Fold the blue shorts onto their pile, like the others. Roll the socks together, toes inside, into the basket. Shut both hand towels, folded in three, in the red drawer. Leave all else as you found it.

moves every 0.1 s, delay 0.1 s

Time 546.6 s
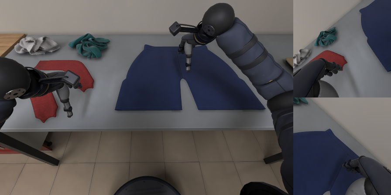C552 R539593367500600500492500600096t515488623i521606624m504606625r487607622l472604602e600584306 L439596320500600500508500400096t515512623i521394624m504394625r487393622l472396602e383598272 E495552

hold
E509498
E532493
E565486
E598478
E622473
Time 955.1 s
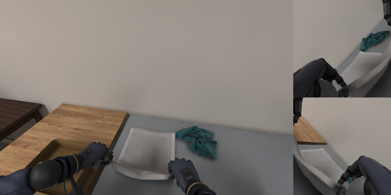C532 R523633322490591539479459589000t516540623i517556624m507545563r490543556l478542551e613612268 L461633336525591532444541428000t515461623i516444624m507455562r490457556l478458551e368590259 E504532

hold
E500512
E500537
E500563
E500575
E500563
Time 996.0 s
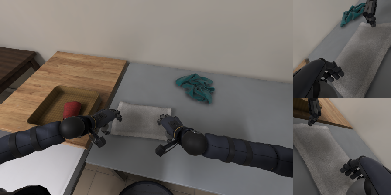C552 R520653316495599513464487592071t515502625i521588626m504588625r487587622l473585610e611607269 L461654323507599510443512419062t515492624i521415625m504414625r488414622l473416611e373594262 E504552

R499502497t500509500i500490500r500495500l500494499 L499503496499499501500t500492500i500505500m500505500r500505500l499505498
R499503497t500509500i500495500m500495500r500495500l499499499 L500502496t500496500i500505500m500505500r500505500l499500499
R499502497t500510500i500495500m500495500r500495500l500496500 L500501496t500496500i500505500m500505500r500505500l500504500
R500501498t500509500i500496500m500495500r500495500l500497500 L500501497t500497500i500505500m500505500r500505500
R500500498t500504500m500496500r500496500 L500501498t500496500i500505500m500505500r500505500
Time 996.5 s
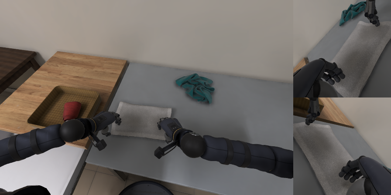C552 R520655314496599512464487592045t515516625i521575626m504576625r488578622l473577609e610608269 L460655321506599509444511418046t515484624i521423625m504423625r488422622l472422609e373594261 E504552

R500500499m500499500r500497500 L500501499t500496500
Rt500506499i500496500m500498500 Lt500496500m500501500
Rt500501500i501500500m500499500 Lt500499500
Ri500501500
R500500500t500498500
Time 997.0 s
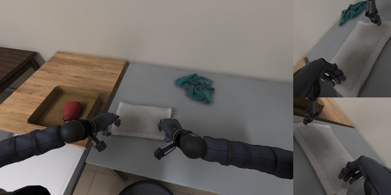C552 R520655314496599512464487592037t515521625i521573626m504573625r488574622l473576609e611608268 L460655321506599509444511418038t515480624i521427625m504426625r488426622l472424610e373594261 E504552

R501502500 L500501501499499500500m500501500
R502504499500501500500r500499500l500499500 L500503501
R503506499500502500500 L501505502500498500500
R503507498500503500500t500501500i500499500 L501507502500497501500
R503508498501503500500 L501508502499497501500
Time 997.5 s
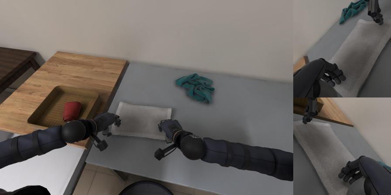C552 R521657313496599512466487593038t515520624i521573626m504573625r488573622l472575609e611609267 L461657322505600508446510416038t515480624i521427625m504427625r488426622l472424610e374597261 E504552

R502508499501503501500 L500508501499497500500
R501508499 L500508500
R501508500500502500500 L500508500500498500500
R500508500 L500509500
R500508500 L500508500
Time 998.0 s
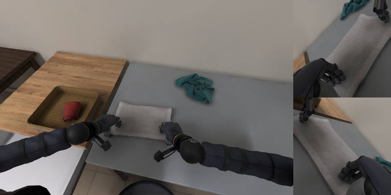C552 R522662313496599513470486594037t515521624i521572626m504573625r488573622l472575609e610612264 L461662322505600508450509414038t515480624i521427625m504427625r488426622l472424610e376600260 E504552

R500507500 L501506500
R500504500 L501505500
R500503499 L500503500
Rt500503500i500497500m500497500r500497500l500497500 Lt500497500i500502500m500502500r500503500l500503500
Rt500505499i500496499m500499500r500494500l500494500 Lt501494499i500503499r500507500l500506500
